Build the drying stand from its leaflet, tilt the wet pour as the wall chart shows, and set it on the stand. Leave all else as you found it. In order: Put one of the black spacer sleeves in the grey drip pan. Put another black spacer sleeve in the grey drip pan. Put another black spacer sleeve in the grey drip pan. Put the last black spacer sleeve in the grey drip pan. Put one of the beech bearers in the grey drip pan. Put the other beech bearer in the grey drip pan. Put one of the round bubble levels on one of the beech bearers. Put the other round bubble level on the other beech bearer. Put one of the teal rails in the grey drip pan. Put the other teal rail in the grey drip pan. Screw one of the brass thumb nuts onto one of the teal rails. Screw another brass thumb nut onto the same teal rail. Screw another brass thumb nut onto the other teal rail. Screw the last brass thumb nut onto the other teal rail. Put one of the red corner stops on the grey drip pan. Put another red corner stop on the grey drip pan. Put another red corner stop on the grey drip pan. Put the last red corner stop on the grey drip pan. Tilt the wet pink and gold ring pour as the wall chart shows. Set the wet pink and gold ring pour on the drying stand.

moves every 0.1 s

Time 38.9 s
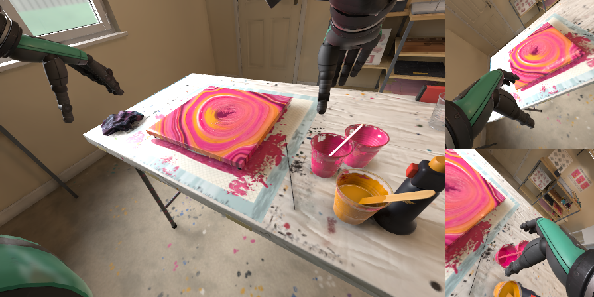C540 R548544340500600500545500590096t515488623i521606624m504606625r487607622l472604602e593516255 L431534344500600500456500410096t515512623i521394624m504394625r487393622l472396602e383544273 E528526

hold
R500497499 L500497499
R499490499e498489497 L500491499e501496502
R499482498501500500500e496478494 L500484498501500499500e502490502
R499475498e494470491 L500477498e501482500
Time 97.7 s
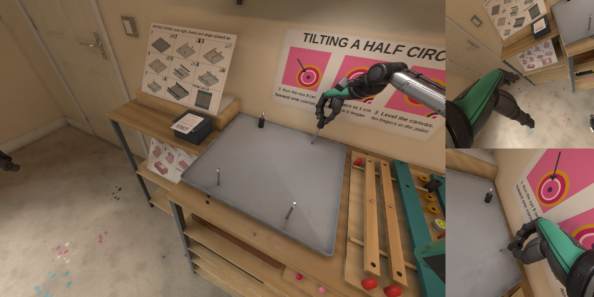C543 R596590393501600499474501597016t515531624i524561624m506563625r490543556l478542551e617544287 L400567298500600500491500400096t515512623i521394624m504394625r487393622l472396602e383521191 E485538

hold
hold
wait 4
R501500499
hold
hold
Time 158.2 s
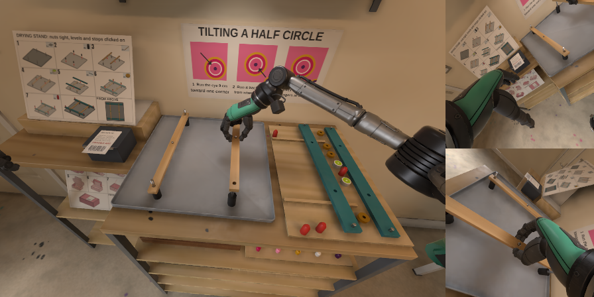C543 R517595370500600500400500509019t515532623i523565625m508565625r490543556l478542551e593553306 L400566298500600500491500400096t515512623i521394624m504394625r487393622l472396602e383521191 E485538

R502504499500501501500
R502505499500502502500
R501504500
hold
R499501500
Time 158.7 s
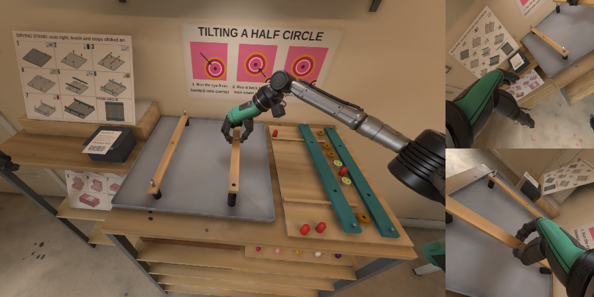C543 R517597370498600500401498511019t515532623i523565625m508565625r490543556l478542551e594554305 L400566298500600500491500400096t515512623i521394624m504394625r487393622l472396602e383521191 E485538

hold
R500501499
hold
R502501499t504534484i498482494m498481492
hold
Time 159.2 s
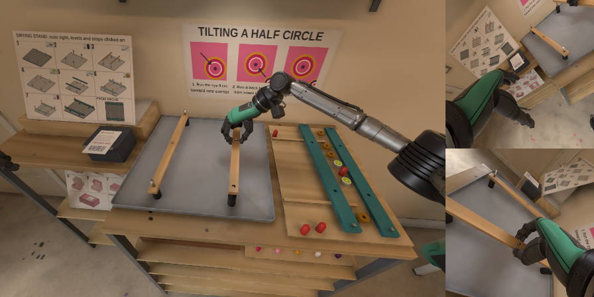C543 R517598370498600500401498510019t515532623i523565625m507565625r490543556l478542551e594555305 L400566298500600500491500400096t515512623i521394624m504394625r487393622l472396602e383521191 E485538

R501501500
R500500501
R499501500
hold
hold
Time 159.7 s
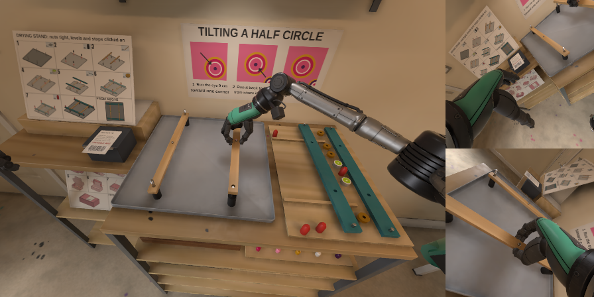C543 R517599370498600500401498510019t515532623i523565625m507566625r490543556l478542551e594555305 L400566298500600500491500400096t515512623i521394624m504394625r487393622l472396602e383521191 E485538

R500499500
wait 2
R500500500
R500502500499500500500t505534484m498481491
R500503500
R500503500
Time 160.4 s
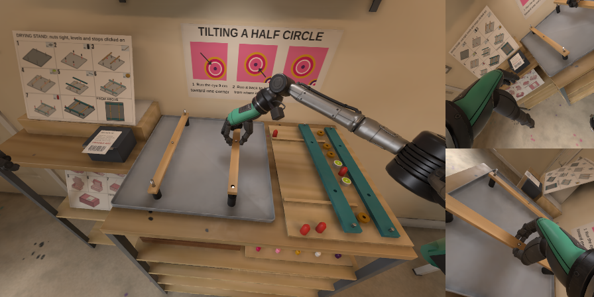C543 R517600370498600499401499510019t515532623i523565625m506566625r490543556l478542551e594555305 L400566298500600500491500400096t515512623i521394624m504394625r487393622l472396602e383521191 E485538

R500503500
R500502501
R501501501
R501500500
R501500499500501499500
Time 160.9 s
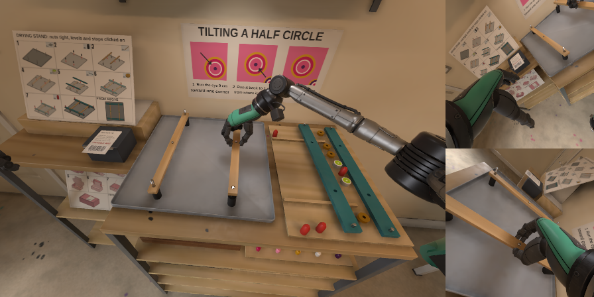C543 R517601370498600499401499510019t515532623i523565625m505566625r490543556l478542551e594556305 L400566298500600500491500400096t515512623i521394624m504394625r487393622l472396602e383521191 E485538

R501500498
R500500498
R499501499
hold
R499501501
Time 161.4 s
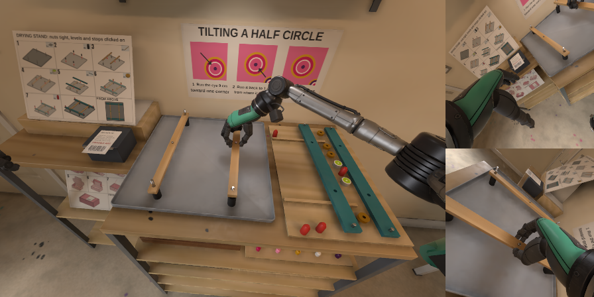C543 R517601370499600499401499511019t515532623i523565625m505566625r490543556l478542551e594556305 L400566298500600500491500400096t515512623i521394624m504394625r487393622l472396602e383521191 E485538

hold
R500500501
R501501501
R501503500
R500504499
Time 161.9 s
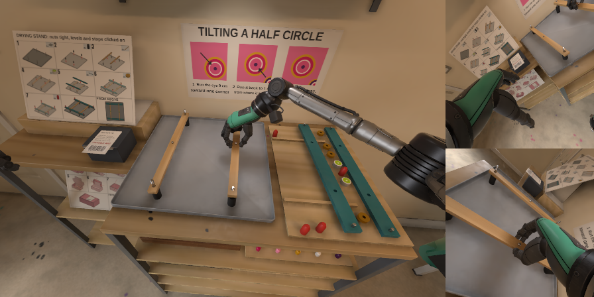C543 R517602370499600499401499511019t515532623i523565625m505566625r490543556l478542551e593556305 L400566298500600500491500400096t515512623i521394624m504394625r487393622l472396602e383521191 E485538

R500504499
R500504499
R500505500
R500505500
R500505500
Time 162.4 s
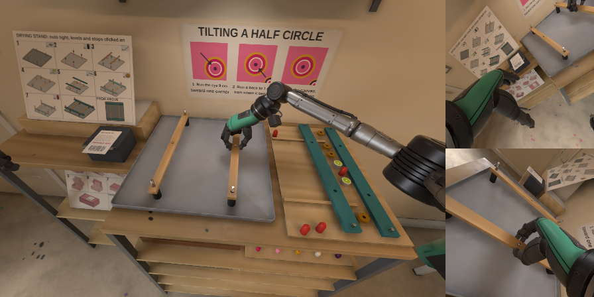C543 R517605370499600499401499511019t515532623i523565625m505566625r490543556l478542551e593557305 L400566298500600500491500400096t515512623i521394624m504394625r487393622l472396602e383521191 E485538

R501504500
R501504500
R500503500
hold
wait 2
Rt503518494i499491497m500490496
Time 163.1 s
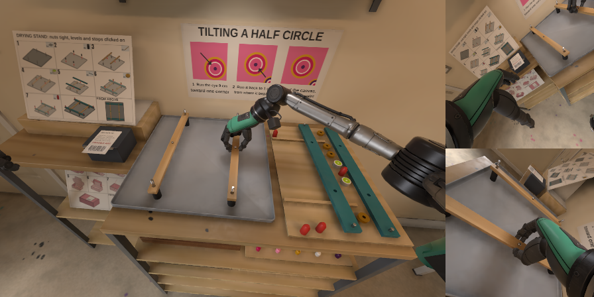C543 R517607370499600499401499511019t515532623i523565625m505566625r490543556l478542551e593558305 L400566298500600500491500400096t515512623i521394624m504394625r487393622l472396602e383521191 E485538

Rt500501500i500499500m500499500
Rt500499500i500501500m500501500
R501501499t500499500i500502500m500502500
Rt500499500i500502500m500502500
Rt500498500i500502500m500502500
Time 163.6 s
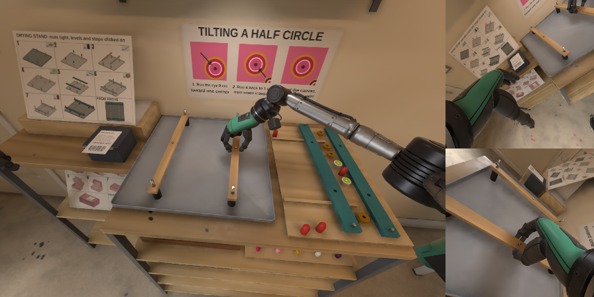C543 R517607370499600499401499511024t514529624i523568625m506568625r490543556l478542551e593558305 L400566298500600500491500400096t515512623i521394624m504394625r487393622l472396602e383521191 E485538

Rt500490500i500508500m500508500r500498504l500499503
Ri500507500
Ri501504500m500504500r500498507l501498506
Rt501498501m501500500
R500493500t501503501i501495500m501495500r500499506l501499505
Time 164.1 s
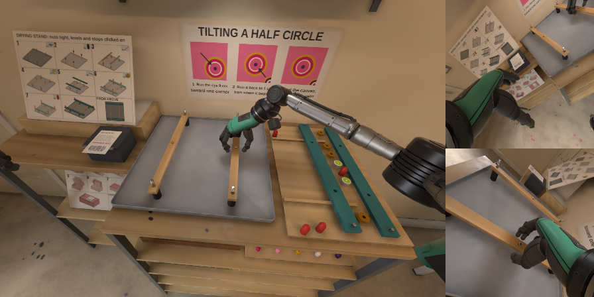C543 R517607370499600499401499511041t515519624i524575626m506575625r490541563l479539557e593558305 L400566298500600500491500400096t515512623i521394624m504394625r487393622l472396602e383521191 E485538

R500481500t501504500i500498500m500499500r500500503
R503468500500502500500t501517497i499492499m500493498r500501500l500501500
R510460499500506500500t500504499i499497499m500498499r500500501l500500501
R523464498500509500500t501512497i499492498m500493498r500500499l500500499e522482490
R539477496500512500500t499493501i500502500m500501501r500499501l500500501
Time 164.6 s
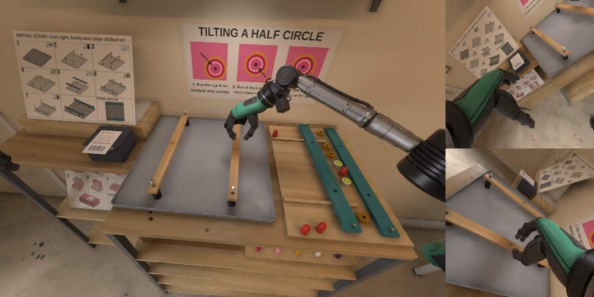C543 R522592370499600500402499518022t516531623i523567624m506569624r490540566l479539559e599552303 L400566298500600500491500400096t515512623i521394624m504394625r487393622l472396602e383521191 E485538

R549490495500513500500t499493502i501503501
R553498495499513500500t499491502r500500501
R553499496499513500500
R552499496500513500500
R552500495500513500500
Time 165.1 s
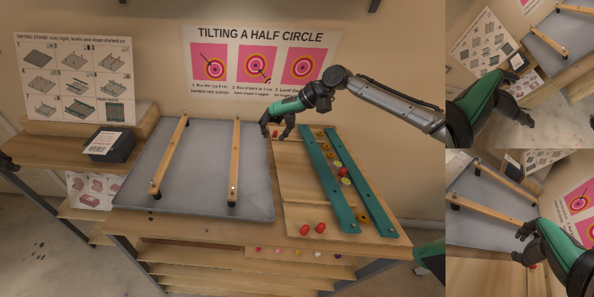C543 R549590368499600500409499541032t515523624i524570625m506570625r490540566l478540560e615546289 L400567298500600500491500400096t515512623i521394624m504394625r487393622l472396602e383521191 E485538

R552500495500514500500
R553500495500514499500
R553499495500513499500
R553500495500513500500
R552500496500513500500
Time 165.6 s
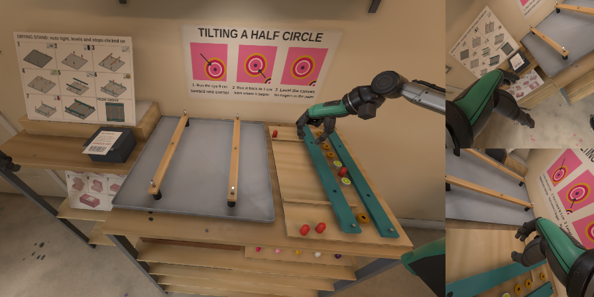C543 R576590365500600501422499563032t515523624i524570625m506570625r490540566l478540560e625536273 L400567298500600500491500400096t515512623i521394624m504394625r487393622l472396602e383521191 E485538

R552500496500513500500
R553500495500513500500
R550505495499513499500
R543512496499512499500e503495488
R530519498500509500500
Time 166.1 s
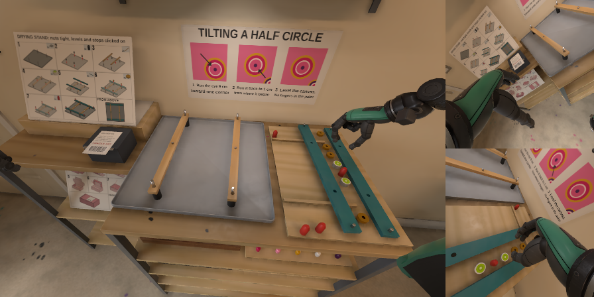C543 R602592363500600500439500579032t515523624i524570625m506570625r490540566l478540560e628528264 L400567298500600500491500400096t515512623i521394624m504394625r487393622l472396602e383521191 E485538

R516525499501505500500
R505526499
R500521500
R500513500
R500505500
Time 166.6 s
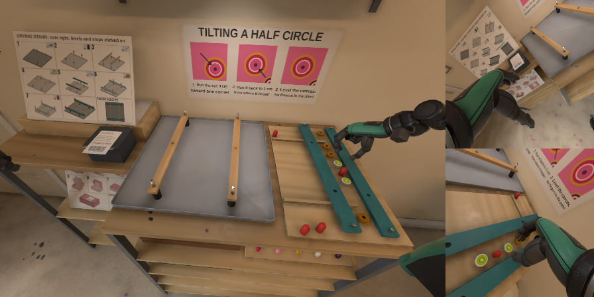C543 R607603363500600501442499582032t515523624i524570625m506570625r490540566l478540560e628530264 L400566298500600500491500400096t515512623i521394624m504394625r487393622l472396602e383521191 E485538

hold
hold
hold
hold
R499510500499500500500
R498519499
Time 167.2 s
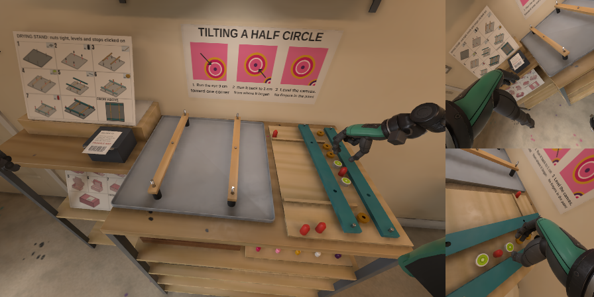C543 R606606363500600500442500582032t515523624i524570625m506570625r490540566l478540560e628530265 L400566298500600500491500400096t515512623i521394624m504394625r487393622l472396602e383521191 E485538

R498523499
R500520500
R500516500
R500512500
R500507499
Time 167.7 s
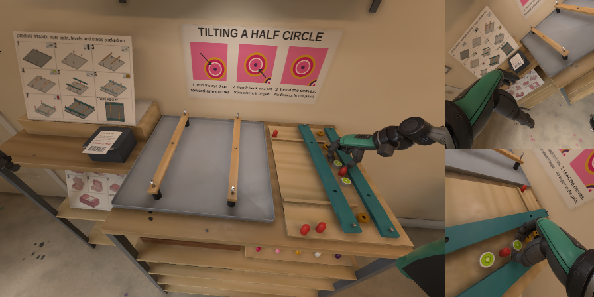C543 R606615362500600500442500582032t515523624i524570625m506570625r490540566l478540560e627533267 L400566298500600500491500400096t515512623i521394624m504394625r487393622l472396602e383521191 E485538

hold
hold
Rt500503500i500497500m500498500
Rt500509500i500492500m500492500
Rt500504500i500497500m500497500
Rt501506498i499497499m500498499r500500499l501500499
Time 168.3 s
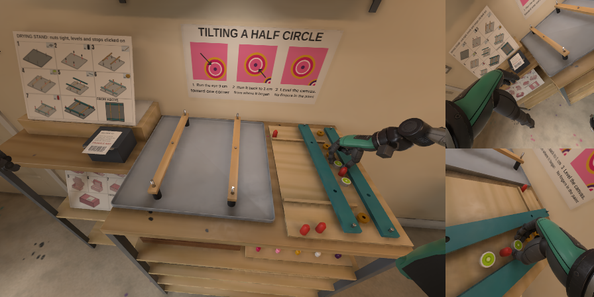C543 R606615362500600500442500582023t515528624i524565625m506566625r490540566l478540560e627533267 L400566298500600500491500400096t515512623i521394624m504394625r487393622l472396602e383521191 E485538

Rt501512497i499496499m500495498r500500497l500500497
Rt502518495i499492498m499492497l501500497
Rt501516495m499492497r500500497
Ri499491497m500490497r500500497l501501498
Rt501515495l500500498
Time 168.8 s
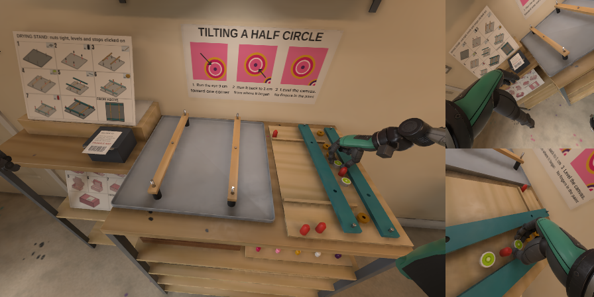C543 R606615362500600500442500582019t515531624i524564625m506565625r490540562l479540556e627533267 L400566298500600500491500400096t515512623i521394624m504394625r487393622l472396602e383521191 E485538

Rr500500497l500500498
Rr500500497l500500498
R500497500
R500486500t501516495r500501497l500501498
R500471500
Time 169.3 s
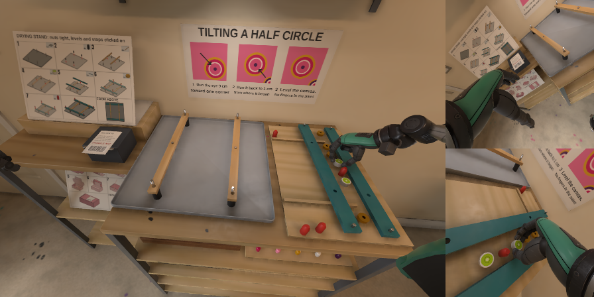C543 R606611362500600500442500582019t515531624i524564625m507565625r490541558l479541553e627532267 L400566298500600500491500400096t515512623i521394624m504394625r487393622l472396602e383521191 E485538

R498457500
R493450500r500501499l500501499
R479456502
R463468504
R450483505r499502499l500500499
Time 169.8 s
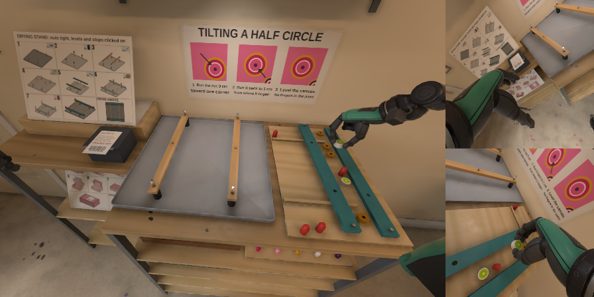C543 R595591363500600500442500582019t515531624i524563625m507565625r490542556l478542551e628528264 L400566298500600500491500400096t515512623i521394624m504394625r487393622l472396602e383521191 E485538

R445494505
R444500505
R444500505
R443500505
R443500505
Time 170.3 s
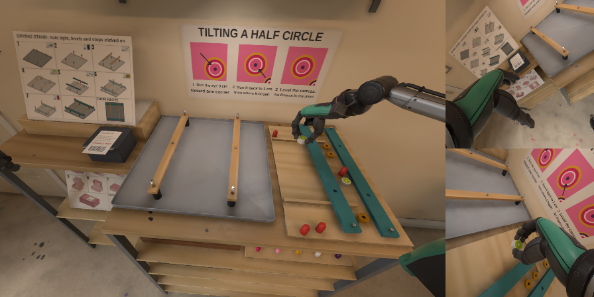C543 R565590366500600500442500582019t515531624i524563625m507565625r490543556l478542551e625536274 L400566298500600500491500400096t515512623i521394624m504394625r487393622l472396602e383521191 E485538

R443500505
R443500505e480522531
R444500505e477521531
R444499505e473519532
R443500505e470517532
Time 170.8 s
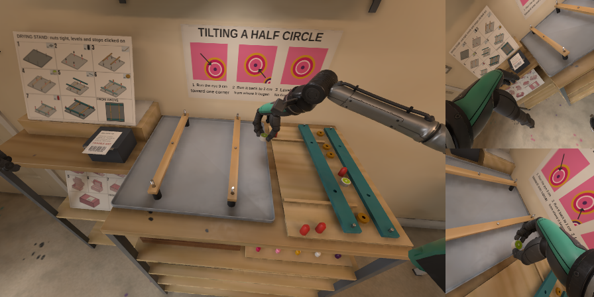C543 R536590369500600500442500582019t515531624i524563625m507565625r490543556l478542551e614548290 L400567298500600500491500400096t515512623i521394624m504394625r487393622l472396602e383521191 E485538

R443500505e466517531
R443500505e462515530
R444500505
R444499505
R443500504
